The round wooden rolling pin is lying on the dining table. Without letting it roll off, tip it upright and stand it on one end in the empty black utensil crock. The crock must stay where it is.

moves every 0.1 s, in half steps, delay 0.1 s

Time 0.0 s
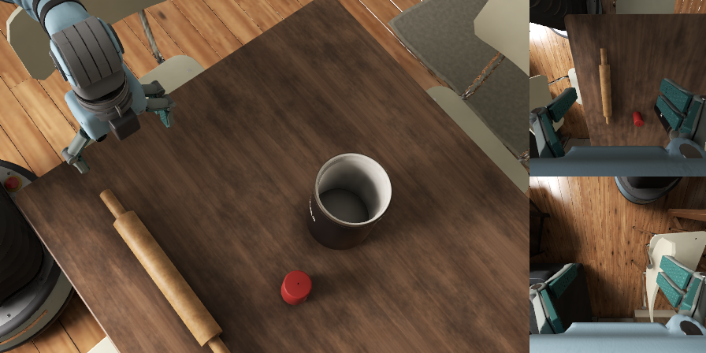C569 R354736230500600500579500561120e317678278 L460707341500600500579500561120e427670386

hold
L502500489497500499500
L508500471494500496500
L515500449489498493500
L520496428485498488500
L522494415482500487500
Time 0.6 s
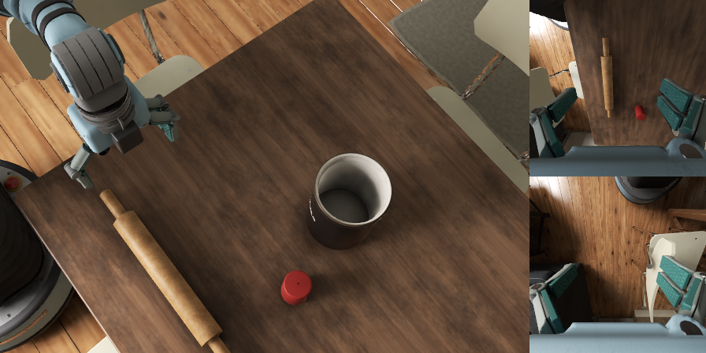C569 R354736230500600500579500561120e317678278 L462707333503600494579501562120e426671382

L520490411484500485500
L517486419484500487500
L513486431487502488500
L509488450490502491500
L506490464493500492500
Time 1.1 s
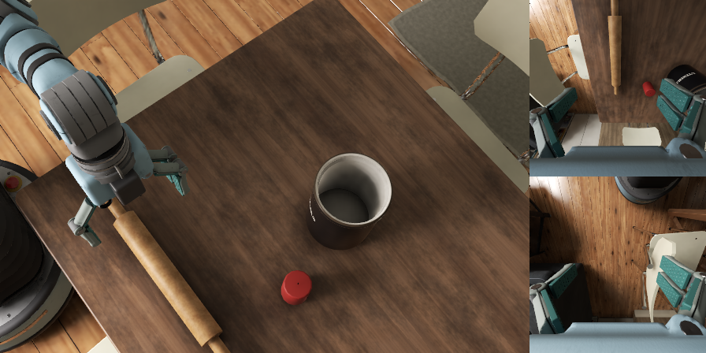C569 R354736230500600500579500561120e317678278 L467704313513598482580501561120e424672366

L503492480
L501496491497500497500
hold
hold
hold
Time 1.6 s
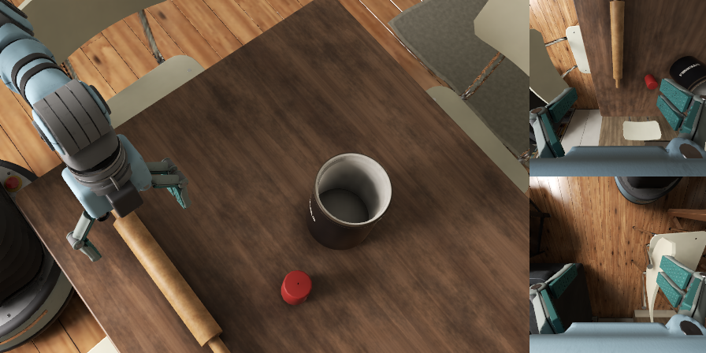C569 R354736230500600500579500561120e317678278 L468703309516597480580500561120e423672362

R500502500 L500504500
R500510500e500510500 L500510500e500510500
R500520500e500524500 L498520501e500522500
R500532500e500538500 L498532501e502536499
R500542500e500544500 L500542500e502542499
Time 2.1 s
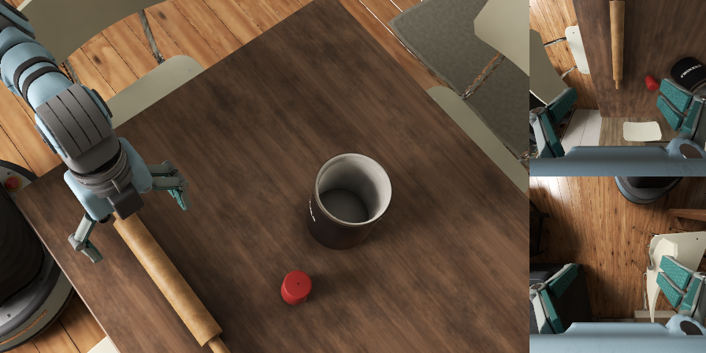C569 R354739230500600500579500561120e317680278 L467706309516597479580500561120e423674362

R500550500e500544500 L500550500e500546500
R500552500e500544500 L500552500e498546501
R500546500e500544500 L500546500e500544500
R500544500e500544500 L500544500e500544500
R500542500e500544500 L500542500e500544500
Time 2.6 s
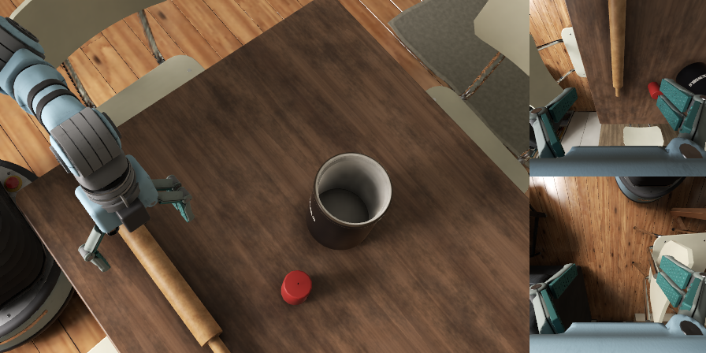C569 R354752230500600500579500561120e317691278 L468720309516597479580500561120e422686362

R500540500e500544500 L500540500e502542499
R500540500e500544500 L500540500e502542499
R498544501e500544500 L500542500e500544500
R498544501e500544500 L500544500e500544500
R500540500e500544500 L500542500e500542500
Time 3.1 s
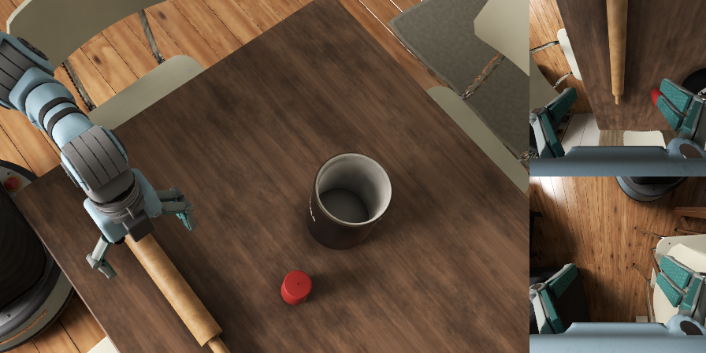C569 R354764230500600500579500561120e317703278 L468731309516597479580500561120e422698362

R500540500e500544500 L498540501e500542500
R500544500e500542500 L498542501e500542500
R500542500e500542500 L500542500e500542500
R500542500e500544500 L500542500e502542499
R500542500e500544500 L500542500e502542499
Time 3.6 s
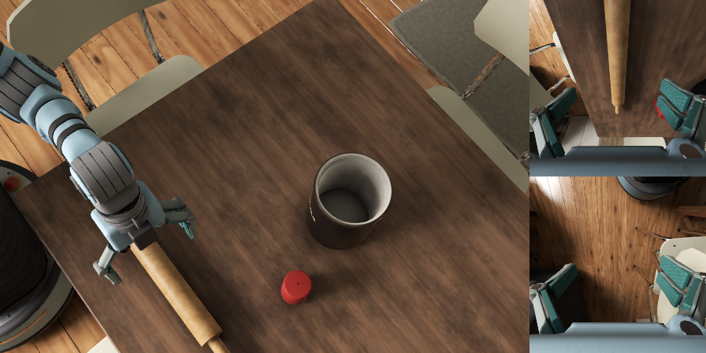C569 R354775230500600500579500561120e317714278 L468742309516597479580500561120e422709362

R500542500e500542500 L500542500e500542500
R500538500e500542500 L500538500e502540499
R498534501e498544501 L500534500e504540499
R498522501e498536501 L500522500e504530499
R500512500e500518500
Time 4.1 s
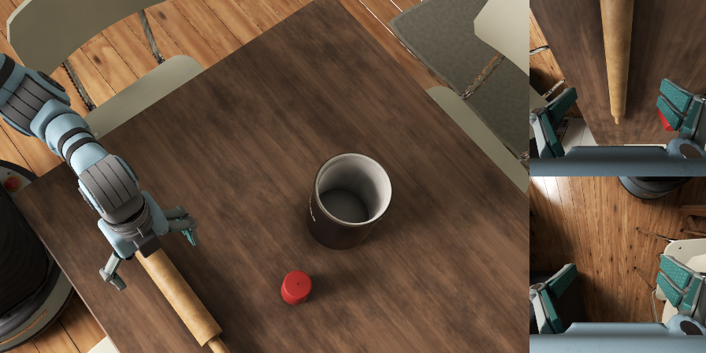C569 R354785230500600500579500561120e317726278 L468752309516597479580500561120e423720362

hold
hold
hold
hold
L502520499500500500494
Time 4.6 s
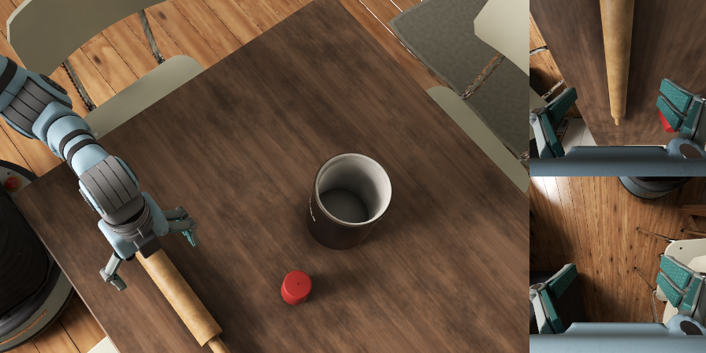C569 R354786230500600500579500561120e317728278 L468753309516597479580500561120e423722362

L503536497500500500470
L501548497
L502552499500500500475
L502548499
L500538500
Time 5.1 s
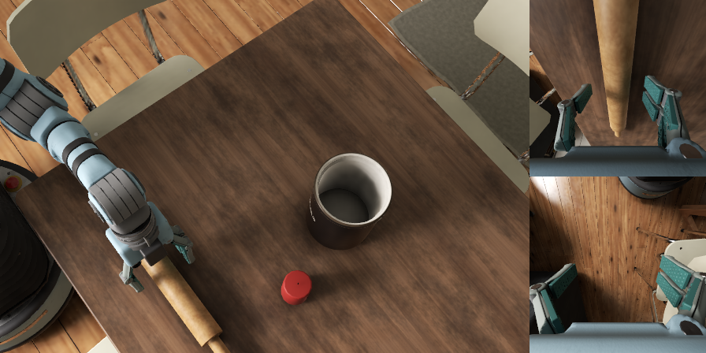C569 R354786230500600500579500561120e317728278 L468763308515597480580500561078e421724362

L498528501
L498516501
L500506500
hold
hold
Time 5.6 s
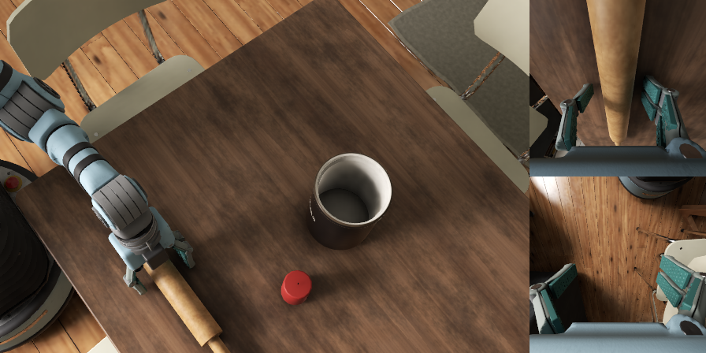C569 R354786230500600500579500561120e317728278 L468768308515597480580500561078e419726362

L500500500500500500460
L500500500500500500460
L500500500500500500460
L500500500500500500460
L497502499500500500460
L498504501500500500490
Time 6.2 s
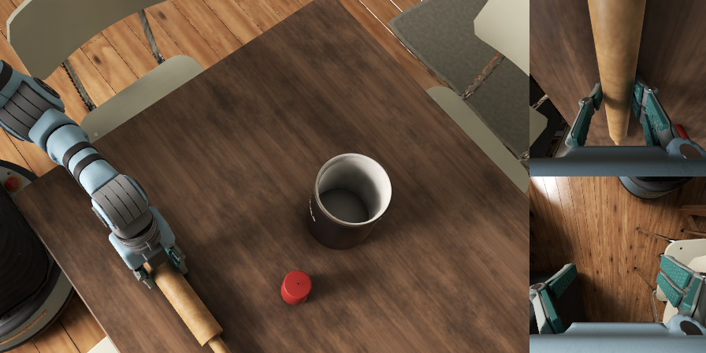C569 R354786230500600500579500561120e317728278 L468768308516597480579500561042e419725362

L498504501500500500490
L498504501500500500490
hold
hold
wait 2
L506486498499504498500
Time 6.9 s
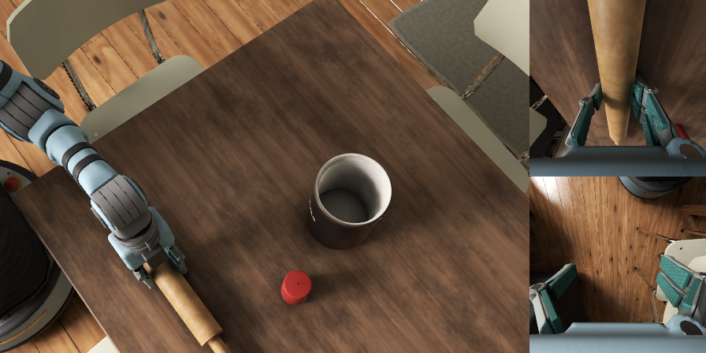C569 R354786230500600500579500561120e317728278 L468768308516597480579499561042e419726362

L514468497500510496500
L526444497500516489500
L533428496500520483500
L539422496501524478500
L544426497502526478500
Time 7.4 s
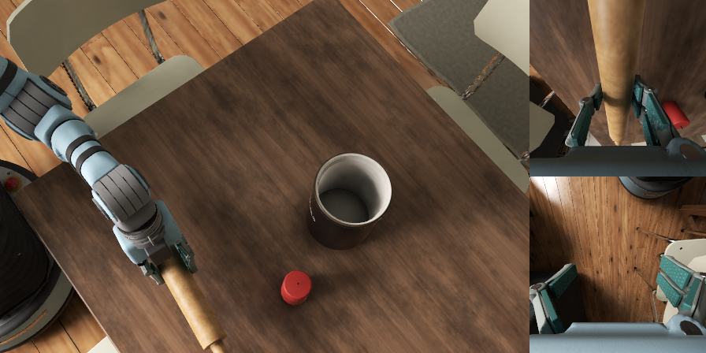C569 R354786230500600500579500561120e317728278 L474756307522595478587491549042e422722361

L545434496504528477500
L547436495505528474500
L546440498505528474500
L544442498505526474500
L542446499507526474500
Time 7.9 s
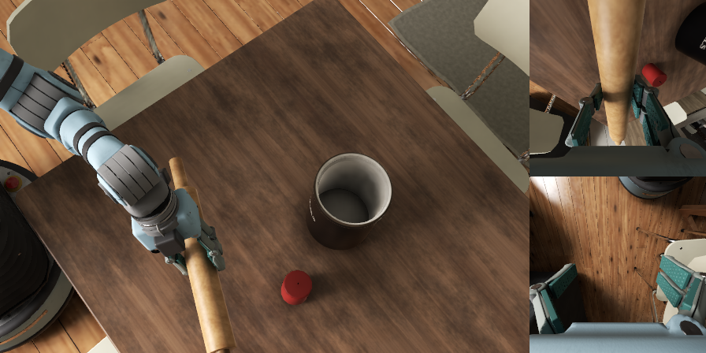C569 R354786230500600500579500561120e317728278 L487739306535590475593471524042e429715359

L545444500507526474500
L543446501510526475500
L542448504510524475500
L542450504512524474500
L543450505512524474500
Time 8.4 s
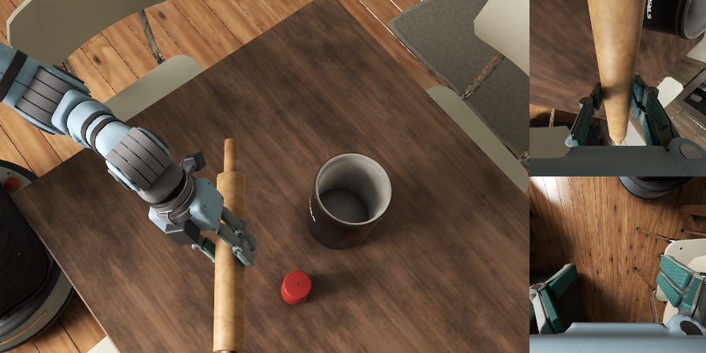C569 R354786230500600500579500561120e317728278 L499726306548583472586449498042e433709358

L541452506514524474500
L539450507514522474500
L537452508516520473500
L538452509516520475500
L538454511516520475500
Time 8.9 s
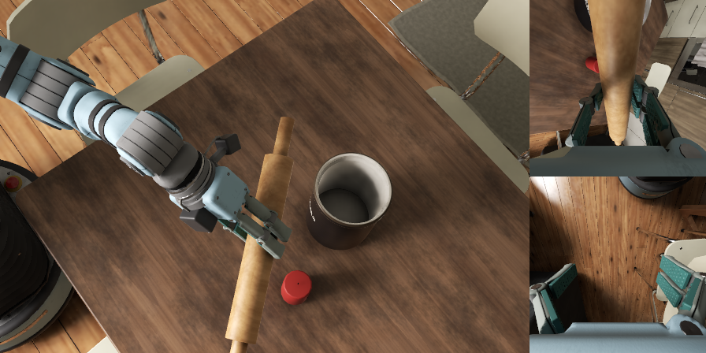C569 R354786230500600500579500561120e317728278 L510714308560575472569434472042e436704357

L536456512518520474500
L536454512520520473500
L535456515521518475500
L535454515521518475500
L533458515521516475500
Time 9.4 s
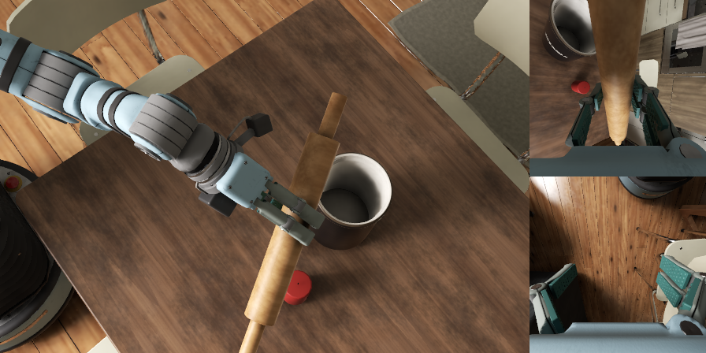C569 R354786230500600500579500561120e317728278 L519704311570566473549429450042e439698357

L532458516521516475500
L530460519523516475500
L531458520524516474500
L529460519525514476500
L529462519526512478500
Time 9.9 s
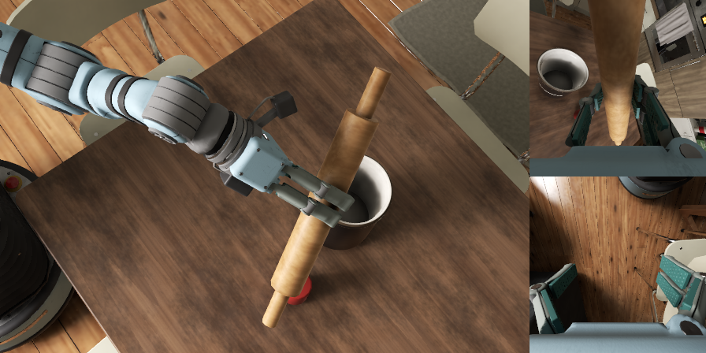C569 R354786230500600500579500561120e317728278 L530693316580554475521435427042e441694358

L527464520526512478500
L527464522526512478500
L525464523528510477500
L524466523528510477500
L524468523528510479500
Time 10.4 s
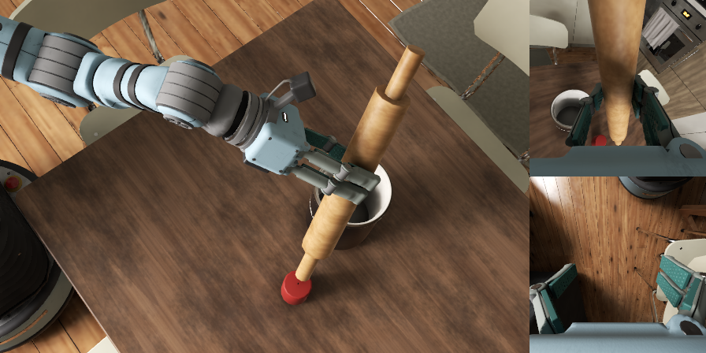C569 R354786230500600500579500561120e317728278 L537684321587544479501455411042e443691359

L524470523529508481500
L522470526528508479500
L520472525528506479500
L518476525529506481500
L515480522526506484500
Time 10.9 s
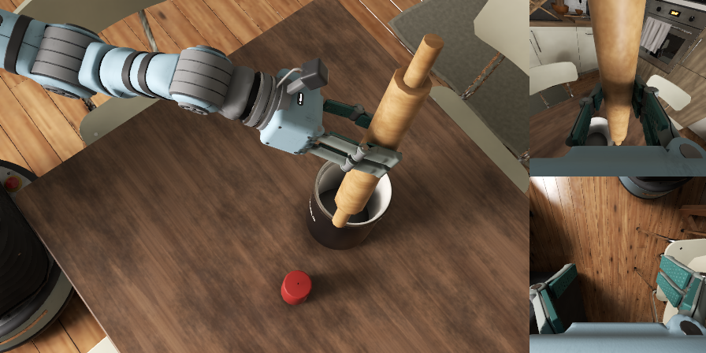C569 R354786230500600500579500561120e317728278 L544677328593532482488482402042e444689362

L511484519522504485500
L507488514517502489500
L503492509512502493500
L500494504
hold
